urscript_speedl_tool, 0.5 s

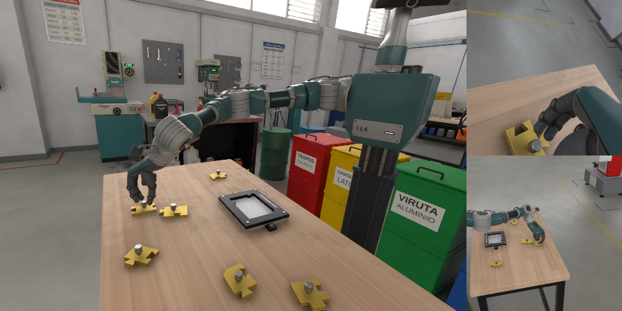R -237 324 578, 1 100 -1, -89 1 45, 24, tips 15 27 124, 24 66 125, 6 66 125, -10 40 66, -21 39 59. Base. Camera 362, 1 31 95, 100 -4 0

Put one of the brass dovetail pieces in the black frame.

speedl(in_tool([0.000, 0.000, 0.023, 0.00, 0.00, 0.00]), a=5)
rq_move(189)
set_thumb([-0.002, 0.001, -0.001])
set_index([0.000, 0.000, -0.001])
set_middle([0.000, 0.001, -0.001])
set_ring([0.000, 0.000, 0.002])
set_little([0.000, 0.000, 0.002])
set_base([0.000, 0.000, 0.000])
